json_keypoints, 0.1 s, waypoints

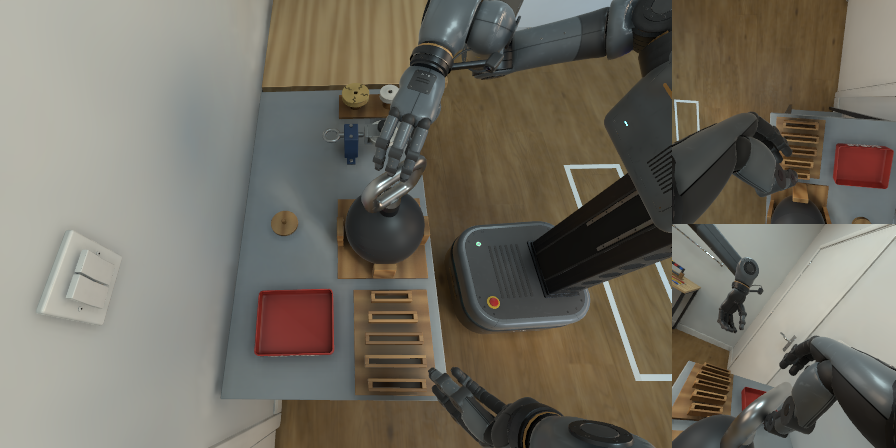R 589 20 313, 22 41 -89, 43 78 46, 67, tips 15 5 123, 27 88 125, 6 89 124, -16 89 121. L 575 358 234, 51 -65 -56, 36 -43 83, 20, tips 17 -29 124, 25 -65 125, 6 -65 124, -14 -65 121. Camera 707 340 774, 1 -42 -91, -100 6 -4
{"right": {"points": [562.9, -28.9, 419.0, 570.5, -14.3, 292.4, 607.6, 53.8, 332.6], "thumb": [14.8, 4.5, 123.2], "index": [27.3, 88.1, 125.2], "middle": [5.6, 88.7, 124.4], "ring": [-16.4, 89.0, 121.0]}, "left": {"points": [513.7, 436.3, 301.4, 581.9, 349.5, 250.4, 567.5, 366.6, 217.6], "thumb": [17.3, -28.9, 124.0], "index": [25.2, -65.2, 124.7], "middle": [5.6, -65.1, 124.4], "ring": [-14.2, -65.4, 121.2]}}

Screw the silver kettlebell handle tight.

{"right": {"points": [551.3, -9.6, 419.4, 557.0, 4.2, 292.5, 593.9, 73.2, 331.9], "thumb": [15.6, 4.2, 123.2], "index": [27.1, 88.3, 125.1], "middle": [5.6, 88.8, 124.5], "ring": [-16.1, 89.2, 121.0]}, "left": {"points": [514.1, 436.6, 301.2, 582.7, 350.2, 249.9, 568.1, 367.2, 217.1], "index": [25.2, -65.0, 124.7], "middle": [5.6, -64.8, 125.1], "ring": [-14.2, -65.8, 121.1]}}
